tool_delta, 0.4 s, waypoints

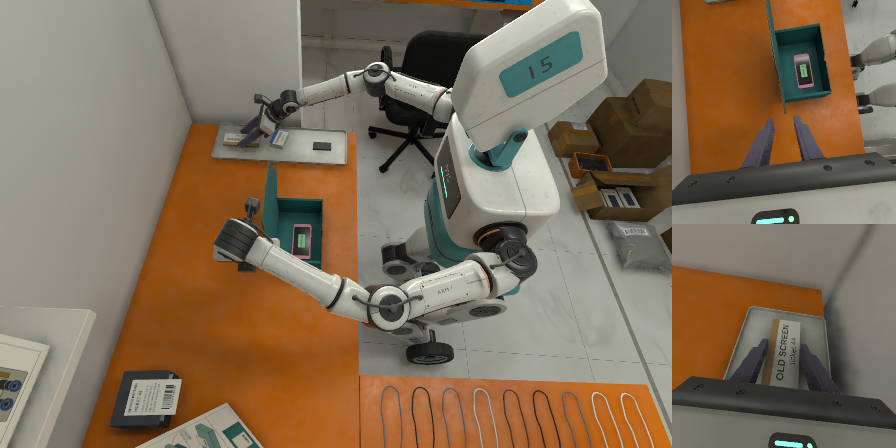R -297 1013 1025, -72 70 1, 2 0 100, 59. L -145 815 413, 0 94 33, 100 0 0, 36. Base. Camera 1793, 5 84 54, 100 -5 0

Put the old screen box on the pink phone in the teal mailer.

R505475461508500492498 B500500500
